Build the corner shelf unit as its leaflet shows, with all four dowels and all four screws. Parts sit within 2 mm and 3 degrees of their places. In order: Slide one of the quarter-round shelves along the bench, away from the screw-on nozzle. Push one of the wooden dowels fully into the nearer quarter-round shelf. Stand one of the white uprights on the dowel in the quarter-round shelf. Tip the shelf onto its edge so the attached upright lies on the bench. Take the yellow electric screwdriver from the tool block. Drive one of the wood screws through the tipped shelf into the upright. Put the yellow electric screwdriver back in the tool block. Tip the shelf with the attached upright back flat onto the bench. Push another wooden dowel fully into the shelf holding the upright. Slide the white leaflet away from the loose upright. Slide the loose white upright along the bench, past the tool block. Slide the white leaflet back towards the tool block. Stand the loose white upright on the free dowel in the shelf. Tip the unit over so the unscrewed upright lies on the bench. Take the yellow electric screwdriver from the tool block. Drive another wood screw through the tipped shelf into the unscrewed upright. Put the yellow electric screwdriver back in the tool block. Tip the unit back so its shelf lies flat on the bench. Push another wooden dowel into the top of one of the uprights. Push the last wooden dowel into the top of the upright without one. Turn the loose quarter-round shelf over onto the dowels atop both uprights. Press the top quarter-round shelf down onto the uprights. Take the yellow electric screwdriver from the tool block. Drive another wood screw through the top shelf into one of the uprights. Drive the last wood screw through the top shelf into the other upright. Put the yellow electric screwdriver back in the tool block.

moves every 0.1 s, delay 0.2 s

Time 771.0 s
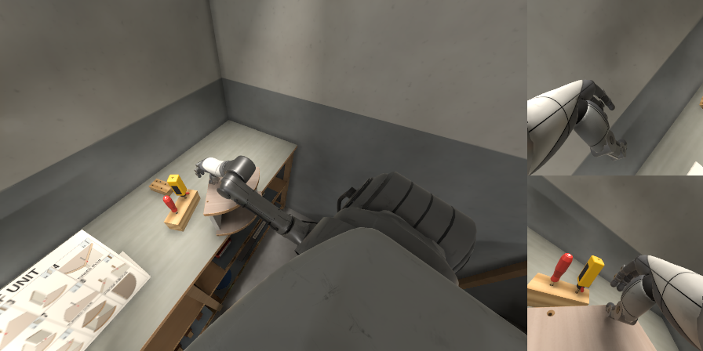C549 R440645373465591521422459547035t516532632i525583635m506583635r489583631e542644305 L344585306462590522555541428042t512489631i516409632m507453580r489456571e374608211 E457549

Rt494465502
Rt494463501
Rt494462501
Rt494462500
Rt494462500
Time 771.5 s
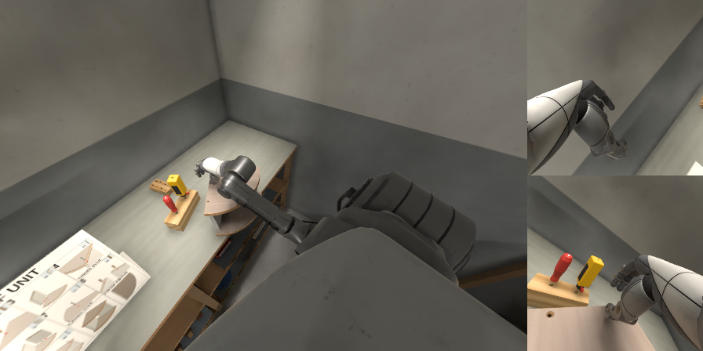C549 R440645373465591521422459547037t515530632i525583635m506583635r489583631e542644306 L344585306462590522555541428042t512489631i516409632m507453580r489456571e374608211 E457549

Rt494463499
Rt494464499
hold
hold
R498525501t495466498
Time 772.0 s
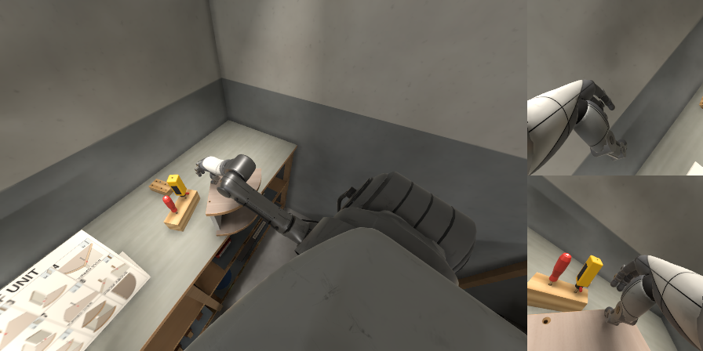C549 R440644374465591522422459547043t514523633i525583635m506583635r489583631e541644307 L344585306462590522555541428042t512489631i516409632m507453580r489456571e374608211 E457549

Rt495467498
R498526501t495469499
Rt495472500
Rt496473500
Rt496474501
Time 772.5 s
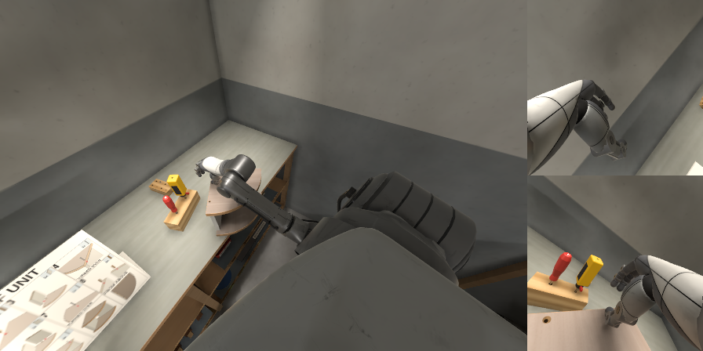C549 R440645374466592521421460547042t514524631i525583635m506583635r489583631e541644307 L344585306462590522555541428042t512489631i516409632m507453580r489456571e374607211 E457549

Rt496475501
Rt496476502
Rt496476502
Rt496477503
hold
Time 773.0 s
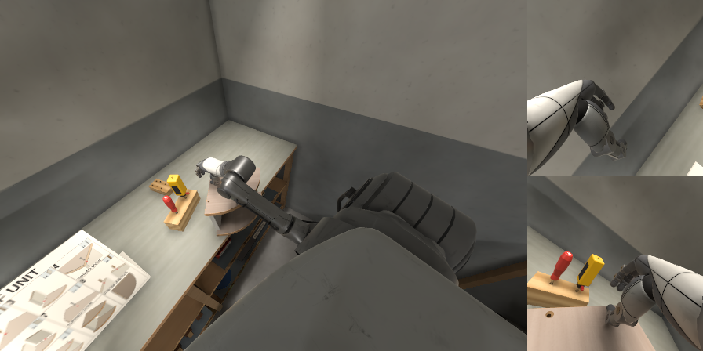C549 R440646374466591521422460547039t515527629i525583635m506583635r489583631e542644306 L344585306462590522555541428042t512489631i516409632m507453580r489456571e374607211 E457549

Rt496478504
hold
Rt496478504
hold
R499512502
R499503502
R499495502t496480504
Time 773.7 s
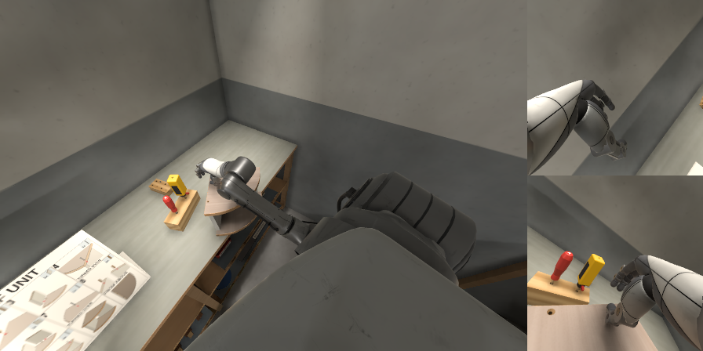C549 R440646373465591521422459547038t516529627i525583635m506583635r489583631e542644305 L344585306462590522555541428042t512489631i516409632m507453580r489456571e374607211 E457549

R499491500
R501489498t498490501
R502489498t499495501
R508492505t501506502
R517497517t501509502
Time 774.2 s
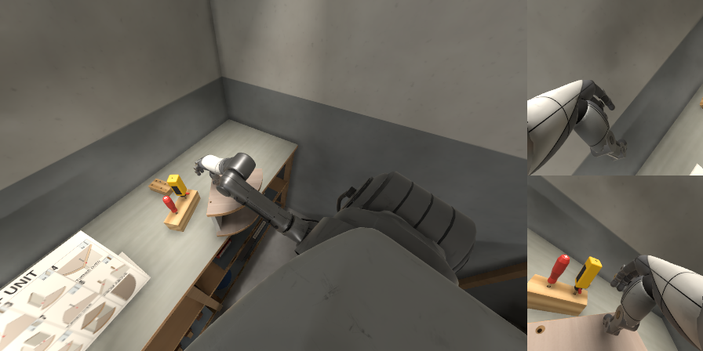C549 R441641372465591521422459547057t512509631i525583635m506583635r489583631e543643305 L345585305462590522555541427042t512489631i516409632m507453580r489456571e375607209 E457549

R523499525t501508502
R524500528500500500500
R524500528
R524499526
R518501519
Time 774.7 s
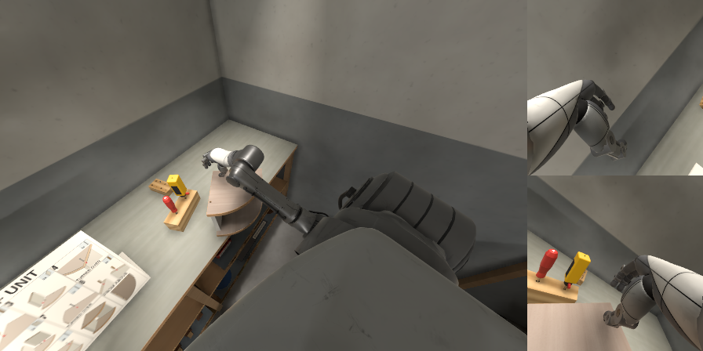C549 R448640382465591521422459547049t513518634i525583635m506583635r489583631e549641312 L345585305462590522555541427042t512489631i516409632m507453580r489456571e375607209 E457549

R509506508
R502507501
hold
hold
hold
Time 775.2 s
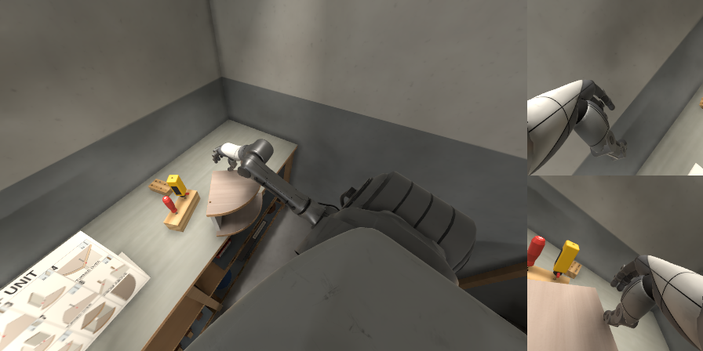C549 R455642390465591521422459547048t513518634i525583635m506583635r489583631e555638316 L345585305462590522555541427042t512489631i516409632m507453580r489456571e375607209 E457549

hold
R501501499
R501504499
R501506499
R500509499
R499511499
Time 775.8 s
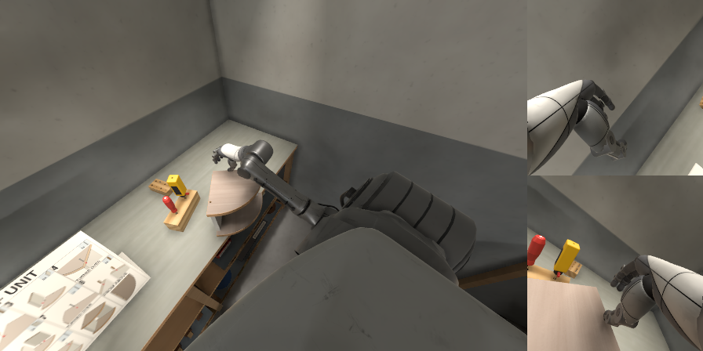C549 R455643390465591521422459547048t513519634i525583635m506583635r489583631e555638316 L345585305462590522555541427042t512489631i516409632m507453580r489456571e375607209 E457549

R499513500
R498515500t499495501
R497517500t499493502
R497518501t498491502
R496519501t498489503
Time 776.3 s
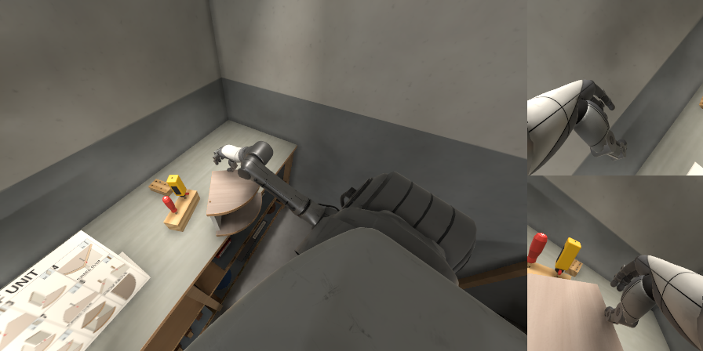C549 R455644391466591522422459547042t514524632i525583635m506583635r489583631e555638317 L345585305462590522555541428042t512489631i516409632m507453580r489456571e374607210 E457549

R495520501500500501500t498486503
R495520501t497484503
R495521501t497482503
Rt497480503
Rt496479502
R495522501t496477502
Rt496476502
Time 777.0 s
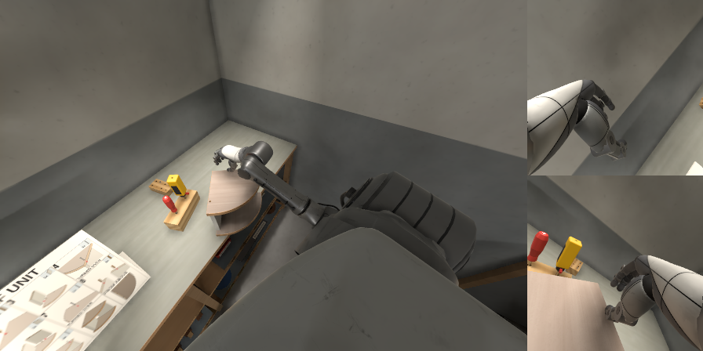C549 R455644392467592522421460547040t515526633i525583635m506583635r489583631e554638318 L344585306462590522555541428042t512489631i516409632m507453580r489456571e374608211 E457549

Rt496475501
Rt496474501
Rt495473501
Rt495472501
R496523501t495472501
R496524501t495471500
Rt495470500
R497525501
Rt495470500
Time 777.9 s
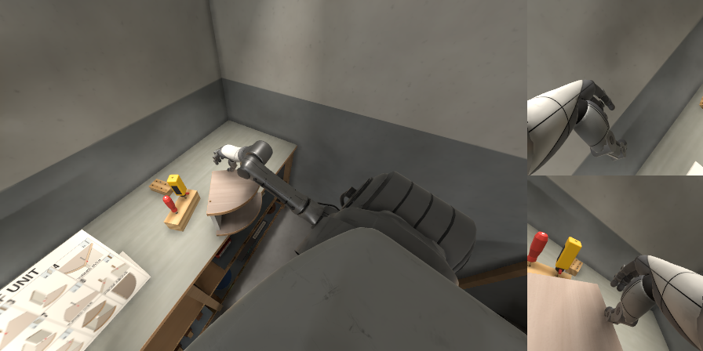C549 R455644392467592522421460547043t514524633i525583635m506583635r489583631e554638318 L344585306462590522555541428042t512489631i516409632m507453580r489456571e374608211 E457549

hold
Rt495469500
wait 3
Rt495470500
hold
Rt495471500
hold
Rt495472501
R497524500t496473501
hold
Rt496474501
hold
Rt496475501
hold
Rt496476501
Rt496477501
Rt496478502
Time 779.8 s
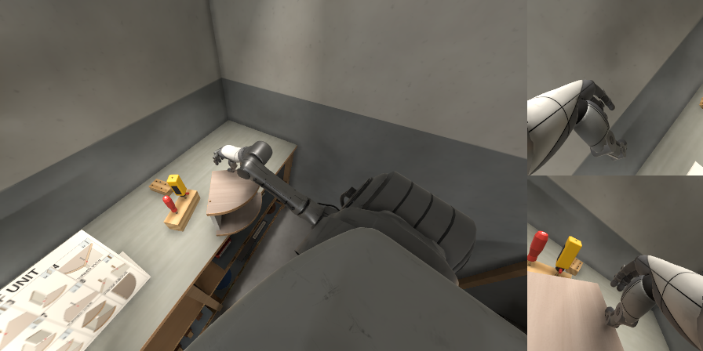C549 R455645392467592522421460547044t514523631i525583635m506583635r489583631e554638318 L344585306462590522555541428042t512489631i516409632m507453580r489456571e374607211 E457549

Rt496479502
Rt497481503
hold
R497519500t497482503
R497511500t497483503
R497501500t497484503
